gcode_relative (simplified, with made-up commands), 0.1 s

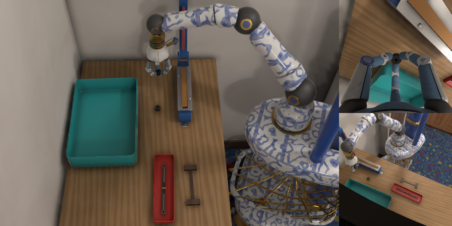R 625 2 103, 1 0 -100, -44 90 0, 18, tips 0 -16 146, 15 9 146, -15 9 146. Camera 159 1132 1448, 21 -56 -80, -94 -33 -2

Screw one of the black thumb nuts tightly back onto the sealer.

G91 G1 X-19.8 Y-2.2 Z3.0 A0.0 B0.0 C0.0 S3.5
